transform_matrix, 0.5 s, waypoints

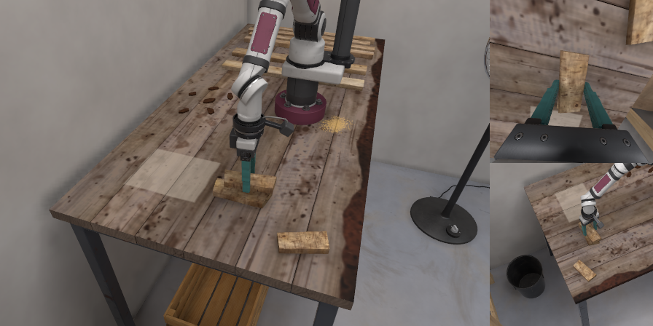R 448 -30 58, 0 1 -100, 99 13 0, 48. Camera 1048 169 624, -73 -26 -63, -33 94 0
matrix: -0.128 0.992 0.003 0.448 0.992 0.128 0.007 -0.030 0.007 0.004 -1.000 0.058; gripper: 0.048

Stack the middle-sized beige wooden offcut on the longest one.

matrix: -0.006 1.000 0.006 0.450 1.000 0.006 -0.002 -0.050 -0.002 0.006 -1.000 0.053; gripper: 0.034
